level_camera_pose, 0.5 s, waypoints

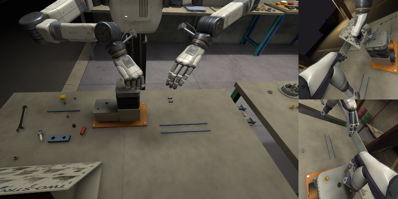R -44 394 444, 0 100 0, 75 0 -66, 2, tips 17 34 106, 18 58 108, 6 44 70, -10 40 63, -21 39 57. L 133 353 460, -11 98 -13, 64 17 75, 96, tips 15 19 119, 21 -112 121, 4 -112 122, -12 -113 118, -28 -111 98. Base. Camera 626, 3 72 69, 100 -5 0
R489598361500600500575500434002t500500500i500500500m500500500r500500500l500500500 L533588365489598487564517575096t500500500i500500500m500500500r500500500l500500500 B500500500

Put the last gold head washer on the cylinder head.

R489599361501600500575499434000t500501499i500498499
